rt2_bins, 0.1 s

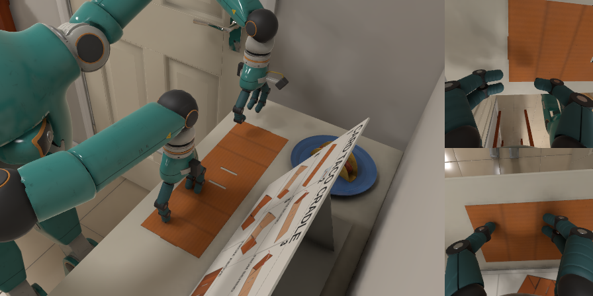R 421 157 17, 0 1 -100, -9 100 1, 79, tips 0 -49 146, 12 47 146, -12 47 146. L 387 459 39, 2 -9 -100, 8 -99 10, 46, tips 0 32 130, 12 -31 130, -12 -31 130. Base. Camera 797 -266 686, -41 61 -68, 81 59 5

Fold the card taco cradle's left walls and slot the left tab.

0 128 128 127 128 128 128 94 128 128 128 128 128 128 128 128 128 128 128 127 128 128 128 163 128 128 128 128 128 128 128 128 128 128 128 128
